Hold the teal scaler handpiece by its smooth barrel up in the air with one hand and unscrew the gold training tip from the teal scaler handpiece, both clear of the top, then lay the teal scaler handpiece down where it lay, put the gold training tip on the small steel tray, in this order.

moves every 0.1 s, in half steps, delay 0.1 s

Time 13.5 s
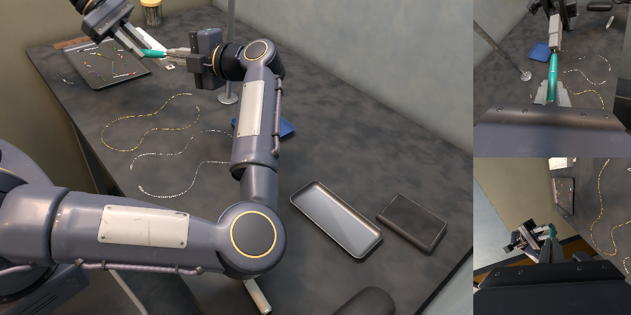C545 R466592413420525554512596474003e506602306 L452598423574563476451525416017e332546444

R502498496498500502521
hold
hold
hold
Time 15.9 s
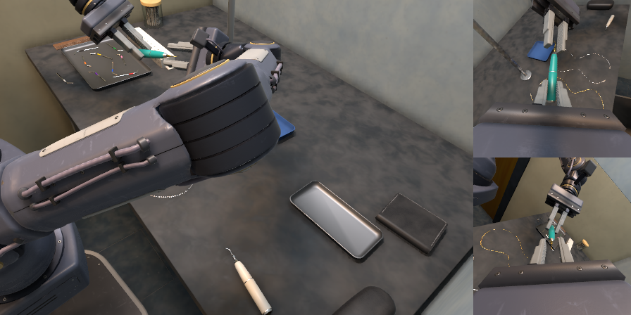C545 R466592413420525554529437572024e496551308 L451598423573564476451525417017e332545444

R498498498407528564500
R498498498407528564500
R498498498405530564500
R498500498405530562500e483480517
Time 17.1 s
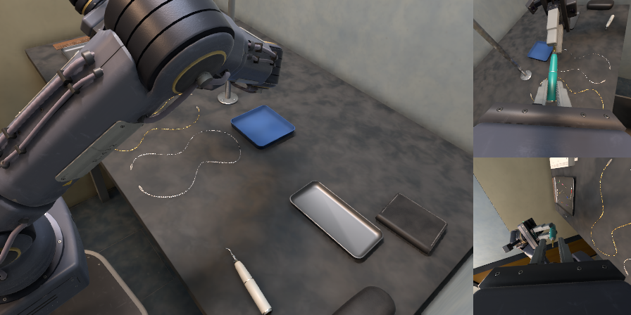C545 R466592413420525554512596474017e484536320 L451598423573564476451525417017e332545444

R498498498500500500500
hold
R498498498508498495500
R500498498542488473500
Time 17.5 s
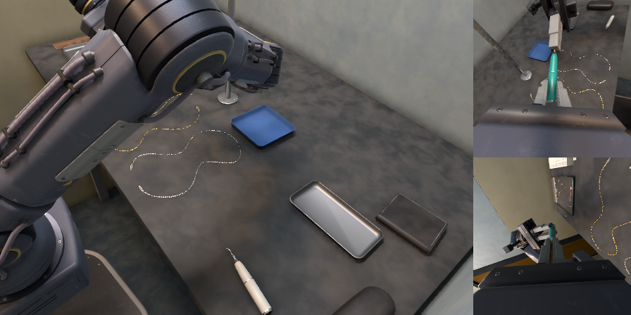C545 R466592413420525554512596474004e484536320 L451598423573564476451525416017e331546444

R500498498576476450500e519516482
R500498498593472438500
R500498498595472436500
R500498498597470436500
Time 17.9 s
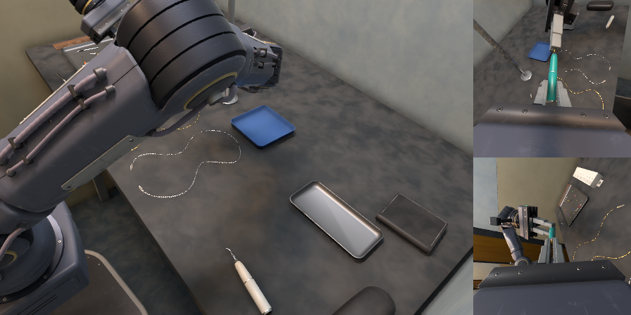C545 R466592413420525554547582531004e487539317 L451598423573563476451525417017e331546444

R500496498595470438500
R500498498597470436500
R500498498597470436500e522530478
R500498498597470436500
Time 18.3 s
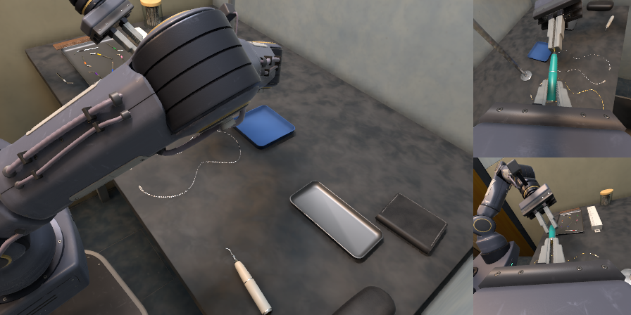C545 R466592413420525554558512580004e491543314 L451598423573563476451525417017e331546444

R502496498597470436500
R500496498595470438500
R500498498595470438500
R500498498597470436500e524544480
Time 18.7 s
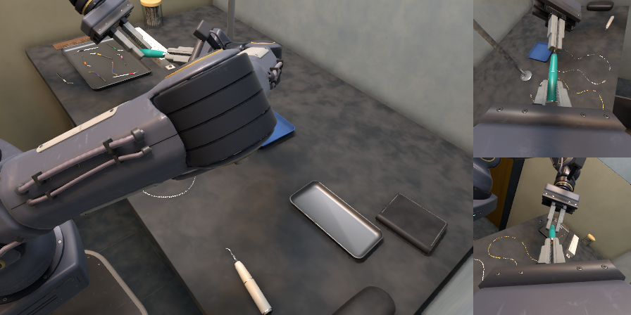C545 R466592413420525554526433569004e495549309 L451598423574563476451525416017e331546444

R500498496597470436500
R502498496595470436500
R502498498597470436500
R502498498595470438500
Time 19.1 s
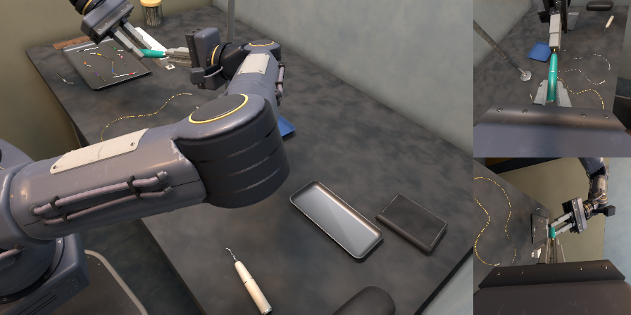C545 R466592413420525554474404506004e500558305 L451598423573563475451525417017e331546444

R502498498597470436500e521562488
R502496498597470436500
R502498496593472438500
R500498496597472436500
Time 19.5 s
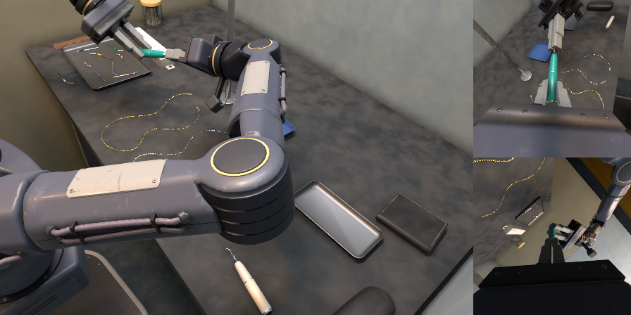C545 R466592413420525554442447438003e504570303 L451598423574563476451525416017e332546444

R502498496595470436500
R502498498593470436500
R502498498597470436500
R502498498595470438500
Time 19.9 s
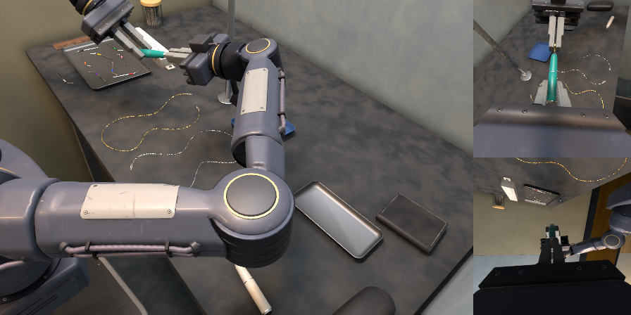C545 R466592413420525554454531417003e506583303 L451598423574563476451525416017e332546444

R502498498595470436500
R502498496597470436500e499568512
R502498496592472441500 Le502500500
R502498498557484463500
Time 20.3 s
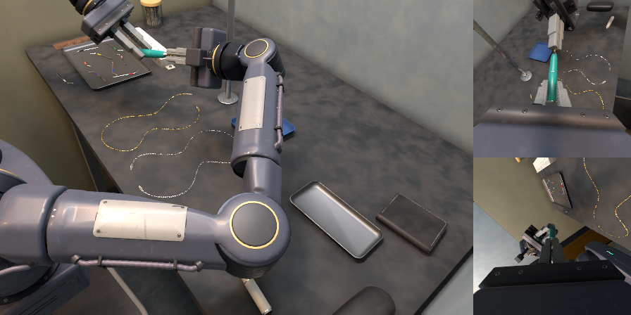C545 R466592412420525554500591458003e507596305 L451598423574563476451525416017e331546444

R502498498519494488500
hold
hold
hold
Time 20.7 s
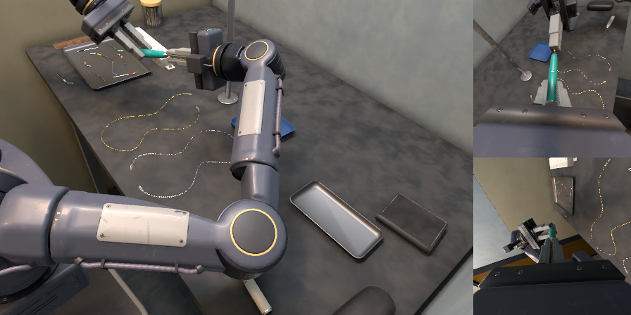C545 R466592412419525554512596474003e506601306 L452598423574563476451525416017e332545444

R502496496500502500521
hold
hold
R502498498
hold
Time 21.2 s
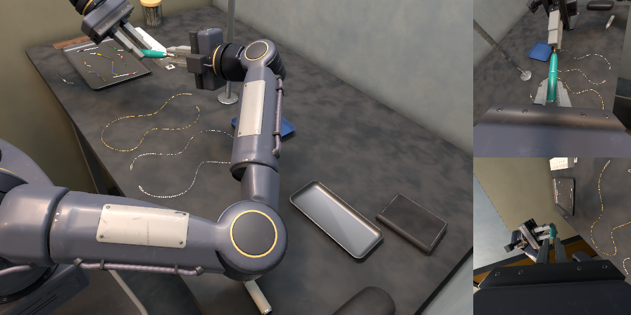C545 R467592412420525555512596474017e506601305 L451598423573564476451525416017e332546444

hold
R496500498477506514500
R496500498439518541500e504468494
R496498498414526559500 Le502502502
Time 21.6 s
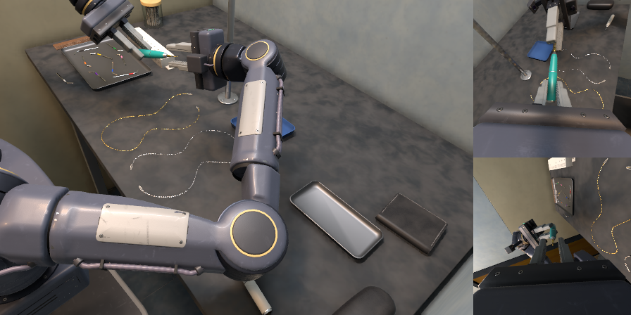C545 R467592412420525554507594467024e506599305 L451598423573564476451525417017e332545444

R498498500405530564500e501444492 Le500498504
R498498500407528562500
R496502500405528564500
R498498498407530564500
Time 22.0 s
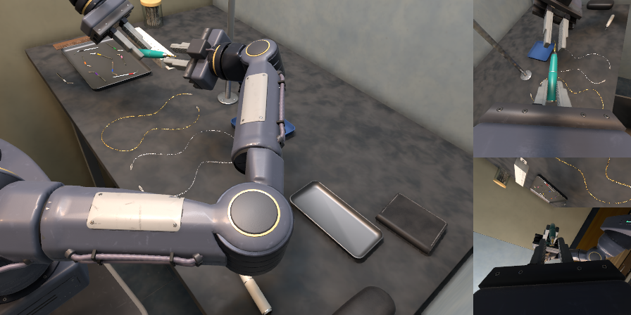C545 R466592412420525554460545420024e507588303 L451598423573564476451525417017e332546444

R498498498405530564500
R498498498403528564500
R496498500405528564500
R498500500407530562500
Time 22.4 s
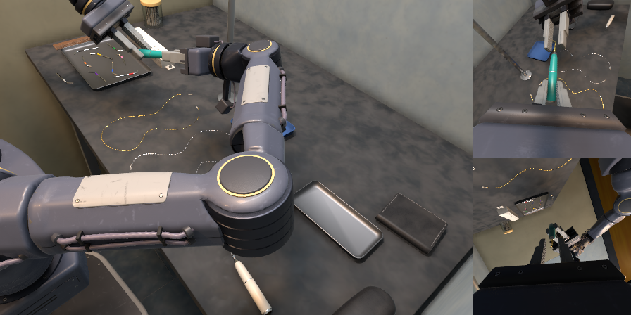C545 R466592413420525554441461430024e505574303 L451598423573564476451525417017e332546444

R498500498405530564500
R498498498405530564500e485454511
R496498498407528562500
R496500498405528564500
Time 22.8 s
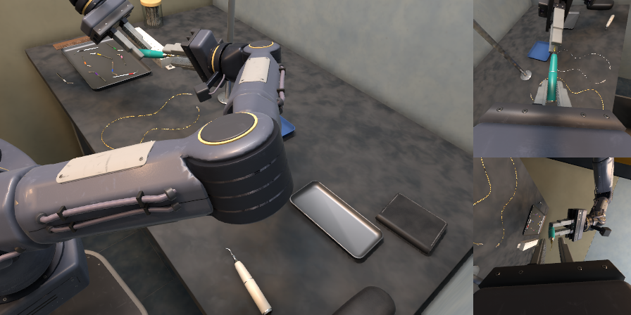C545 R466592413420525555465406492024e501562304 L451598423573564476451525417017e332546444

R498500498403530566500
R500498500405530564500
R498498498405530564500
R498498498405530564500
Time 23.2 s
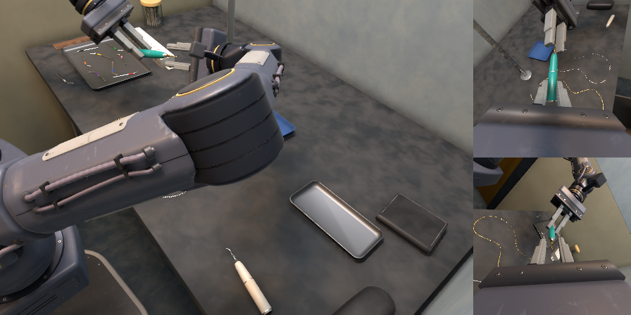C545 R466592413420525554516422560024e497552308 L451598423573564476451525417017e332546444

R498498498407528562500e483476517
R498498500403530564500
R498500498405530564500
R498498498405530564500
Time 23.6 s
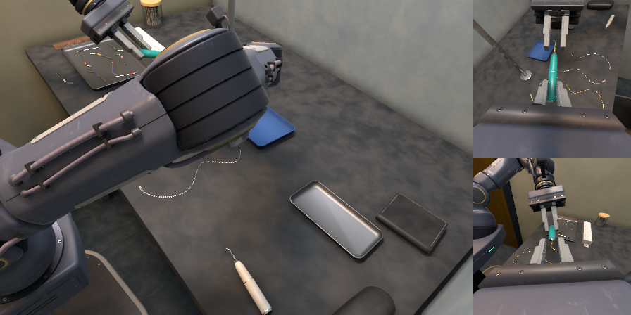C545 R466592413420525554555496583024e492545312 L451598423573564476451525417017e332546444

R500498498407530564500
R498498498407530564500
R498500498405528562500
R498500498403528564500
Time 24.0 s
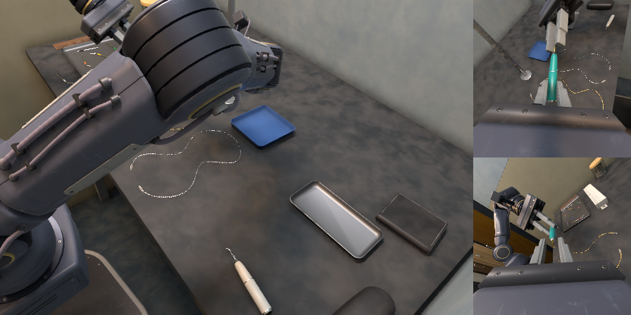C545 R466592413420524555552573544024e488540316 L451598423573564476451525417017e332546444

R500500500403530564500e487490515
R500498498426524550476
R498498498464512525500
R498498498
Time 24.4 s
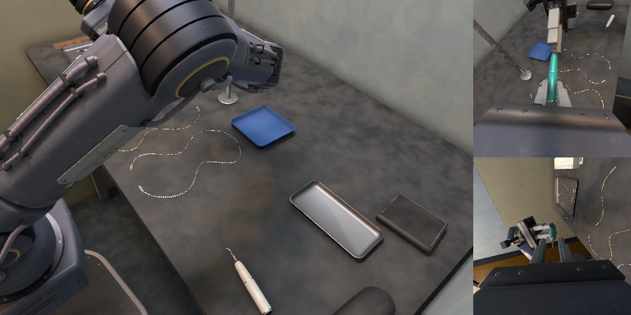C545 R466592413420525554515596478024e485537320 L451598423573564476451525417017e332546444

hold
hold
hold
hold
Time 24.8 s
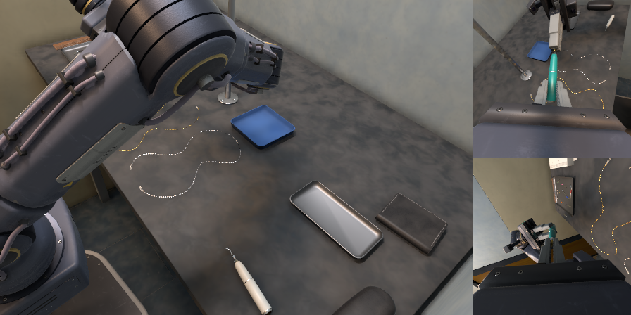C545 R466592413420525554511596474004e485537320 L451598423573564476451525416017e331546444

hold
R498498498521494484500
R500498498559482459500
R500498498586474443500
R500498498597470436500
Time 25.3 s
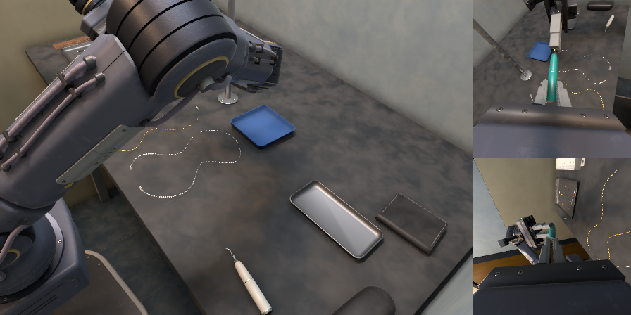C545 R466592413420525554526596494003e485537319 L451598423573563476451525417017e331546444

R500498498595470438500
R500498498597470436500
R500498498597470436500e524528480
R500496498597470436500
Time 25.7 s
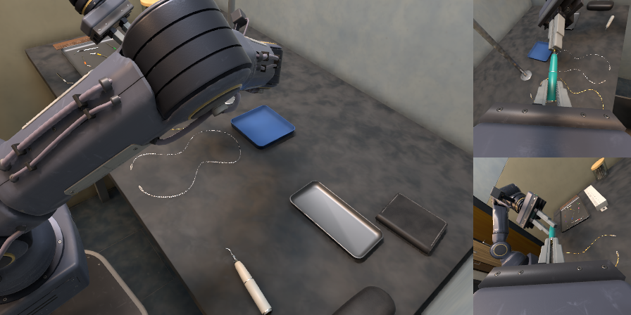C545 R466592413420525554558553562003e489541315 L451598423573563476451525416017e331546444

R500496498597470436500
R500496498597470436500
R500498498595470438500
R500498498597470436500
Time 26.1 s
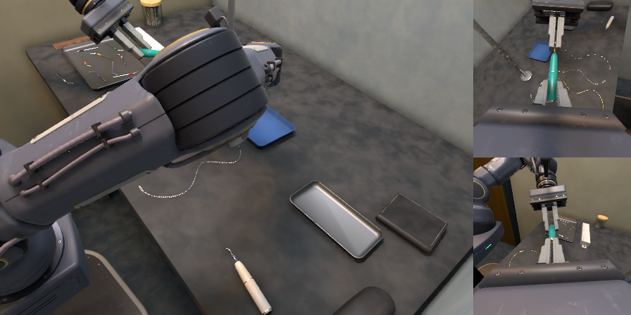C545 R466592413420525554547469583003e493546311 L451598423574563475451525417017e331546444

R500498498595470438500e525542482
R500496496595470438500
R502498498593472438500
R500498498595470436500
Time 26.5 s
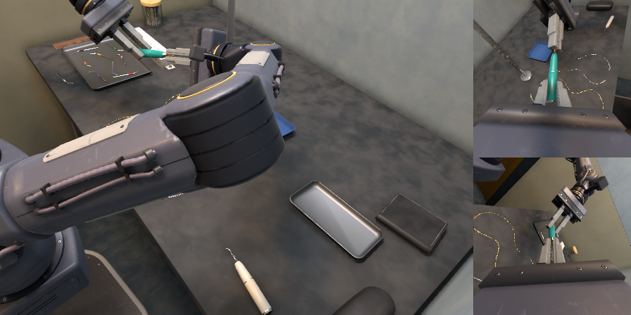C545 R466592413420525554500409542003e498555307 L451598423573563475451525417017e331546444

R500498498595470436500e521554486
R502498496597470436500
R502498496595470438500
R502496498595472436500
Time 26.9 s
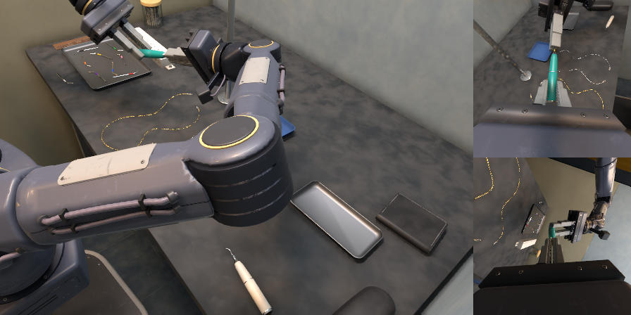C545 R466592413420525554453417469003e503565304 L451598423573563476451525417017e331546444

R502498498595472436500
R502498496595470438500
R502498498597470436500
R502498498597470436500e508566503
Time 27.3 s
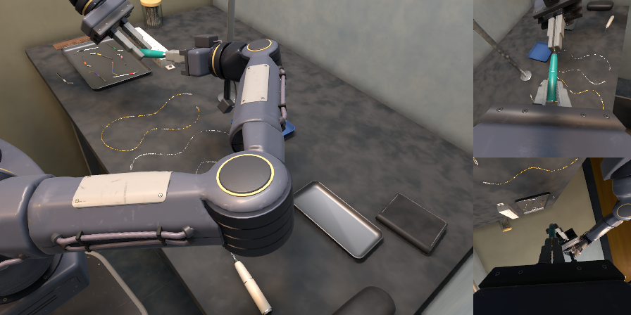C545 R466592412420525554442488419003e505577302 L451598423573563476451525417017e332546444

R502498496593472438500
R502498498595472438500
R502498498595470436500
R502498498595470436500e497566516
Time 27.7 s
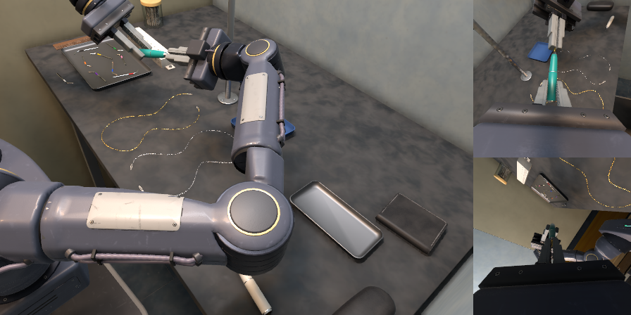C545 R466592412420525554474568431003e507591303 L451598423574563476451525416017e332546444

R502498498574478450500
R502498498538490477500
R502498496
R502498496500500500500
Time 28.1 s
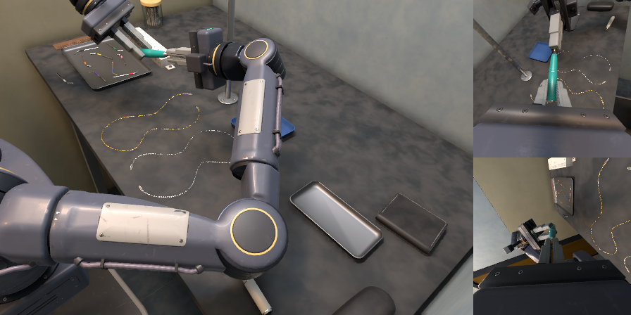C545 R466592412420525554512596474003e506600306 L452598423574563476451525416017e332546444

hold
hold
R502498498498500502521
hold
